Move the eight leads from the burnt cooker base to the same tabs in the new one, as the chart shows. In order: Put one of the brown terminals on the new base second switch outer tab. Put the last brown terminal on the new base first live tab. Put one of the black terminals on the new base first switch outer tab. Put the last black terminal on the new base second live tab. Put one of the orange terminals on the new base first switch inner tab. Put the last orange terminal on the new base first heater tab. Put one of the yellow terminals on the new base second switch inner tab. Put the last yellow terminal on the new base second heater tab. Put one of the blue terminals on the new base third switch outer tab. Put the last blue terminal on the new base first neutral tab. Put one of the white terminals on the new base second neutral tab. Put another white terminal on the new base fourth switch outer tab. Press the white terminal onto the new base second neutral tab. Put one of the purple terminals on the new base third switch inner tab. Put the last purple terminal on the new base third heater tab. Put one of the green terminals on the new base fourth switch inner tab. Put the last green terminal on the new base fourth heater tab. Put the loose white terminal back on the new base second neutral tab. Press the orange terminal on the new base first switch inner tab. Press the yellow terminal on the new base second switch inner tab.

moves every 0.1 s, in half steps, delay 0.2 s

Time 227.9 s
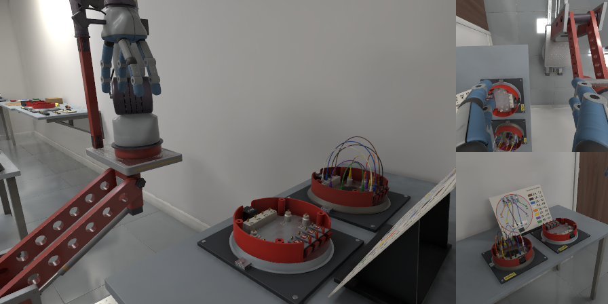C516 R446509408500600500431500573126t518426647i518574647m482574647r482426647e421416494

hold
B503500495
B512500483
B524500467
B535501452
B543502441
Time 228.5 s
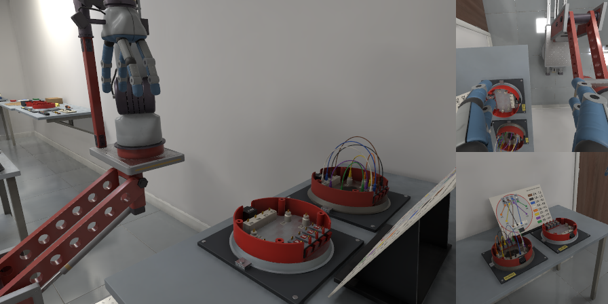C516 R447509407500600500435500576126t518426647i518574647m482574647r482426647e426416495

B547504434
B547507432
B544509435
B538510442
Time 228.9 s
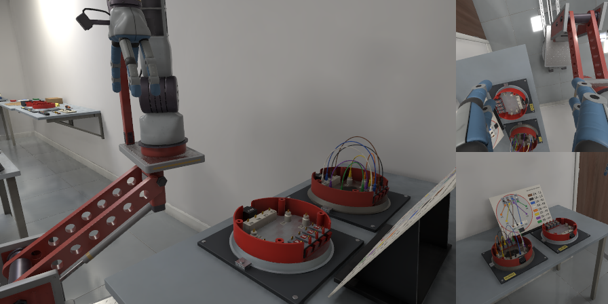C516 R449509408500600500451500587126t518426647i518574647m482574647r482426647e445416498

B530509453
B520506468
B509503485
hold
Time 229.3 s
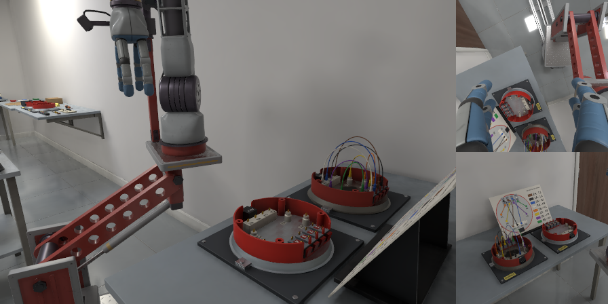C516 R448509410500600500464500593126t518426647i518574647m482574647r482426647e457416499

hold
hold
hold
R516500499500492500500t500501500
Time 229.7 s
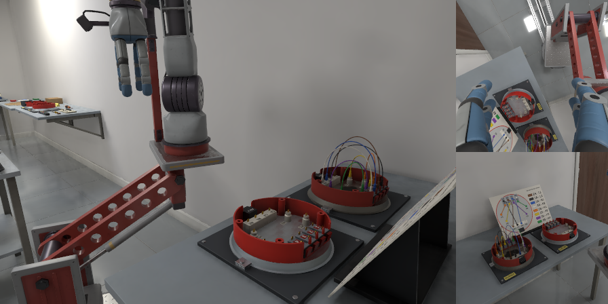C516 R448509410500600500465500594126t518426647i518574647m482574647r482426647e457416499

R532498496500482500500t500504500i500496500m500496500r500504500
R546498494502474498500t500507500i500493500m500493500r500507500
R556496492502468498500t500510500i500490500m500490500r500510500
R562498493502464498500t500510500i500490500m500490500r500510500
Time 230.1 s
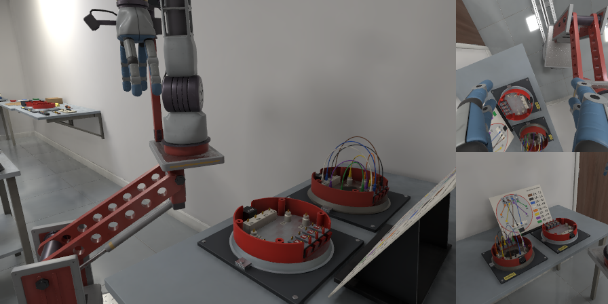C516 R454509409500600500454500589124t518430647i518570647m482570647r482430647e458416498

R562498495502464498500t500509500i500489500m500489500r500511500
R562498493502466498500t500506500i500489500m500489500r500511500
R562496493502466498500t500505500i500489500m500489500r500511500
R562496495502464498500t500505500i500489500m500489500r500511500
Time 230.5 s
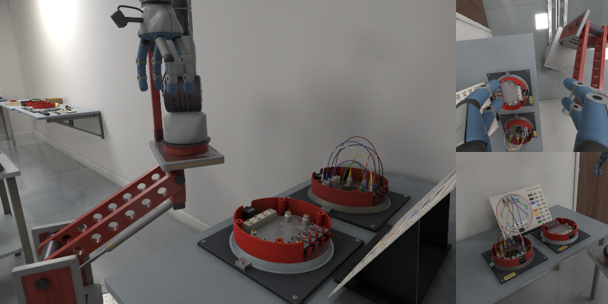C516 R468508408501600502432499573099t518442647i518557647m482557647r482443647e460416497

R560496498502464498500t500506500i500489500m500489500r500511500
R560498496502464498500t500507500i500489500m500489500r500511500
R560498496502466498500t500508500i500489500m500489500r500511500
R560498498502466498500t500509500i500489500m500489500r500511500
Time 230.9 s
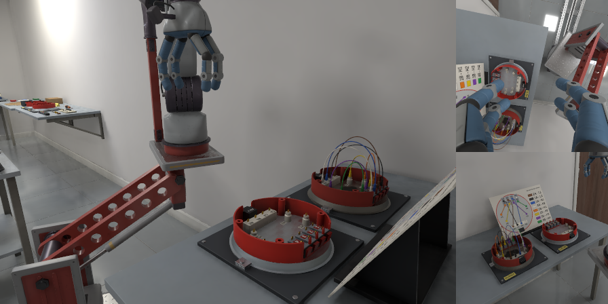C516 R481508407501600503415499552079t518449647i518544647m482544647r482456647e463417494

R560496498502464498500t500509500i500488500m500488500r500512500
R561496500502464498500t500509500i500488500m500488500r500512500
R559498502502466498500t500509500i500488500m500488500r500512500
R560496504502466500500t500510500i500488500m500488500r500512500
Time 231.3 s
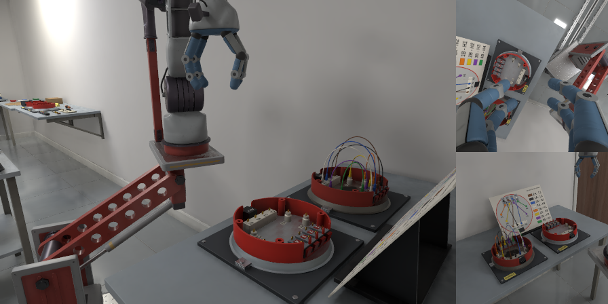C516 R495507407501600505404500527055t518460647i518531647m482531647r482469647e466418490

R560498504502464500500t500510500i500488500m500488500r500512500
R560498504502464500500t500511499i500494499m500494499r500506499
R558496504504464499500t500511499i500494499m500494499r500506499
R558496506504464499500t500511500
